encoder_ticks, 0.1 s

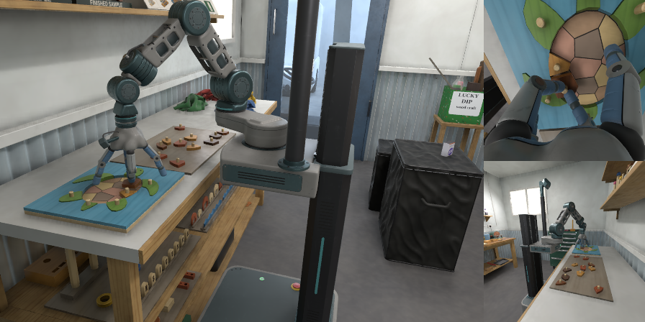R joints 27 -84 30 108 0 42 107, 415 242 861, 0 0 -100, 64 -77 0, 5, tips 0 -12 155, 98 0 156, 0 12 156, -97 0 156. Torso joints 592. Base. Camera -183 1101 1309, 26 -89 -36, -96 -29 3
2357,1093,2390,3280,2046,2522,3265,5,0,-12,155,98,0,156,0,12,156,-97,0,156,592,0,0,2048

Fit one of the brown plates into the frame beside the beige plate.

2355,1087,2391,3286,2057,2515,3221,0,0,7,143,98,0,155,0,-18,135,-97,0,155,592,0,0,2048
